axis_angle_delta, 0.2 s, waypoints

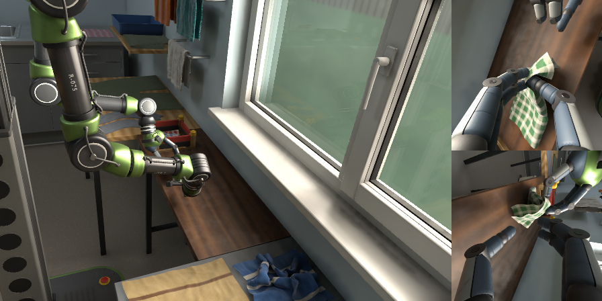R 451 -12 78, 10 91 -40, 4 39 92, 36, tips 0 -27 145, 12 26 146, -12 26 146. L 453 104 91, 66 -39 -65, -75 -27 -60, 0, tips 0 9 145, 12 -4 147, -12 -4 146. Base. Camera 63 -1060 822, 41 78 -48, 91 -41 10

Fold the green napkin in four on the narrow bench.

right position: -0.2 0.4 0.1; rotation: 0.98 0.03 0.21 1.1; gripper: 3.6; thumb: 0.0 0.0 0.0; index: 0.0 0.0 0.0; middle: 0.0 0.0 0.0
left position: 0.0 0.0 0.3; rotation: -0.57 -0.75 0.34 1.5; thumb: 0.0 -3.1 -2.0; index: 0.0 2.5 -1.5; middle: 0.0 2.4 -1.5
base: 0.0 0.0 0.0
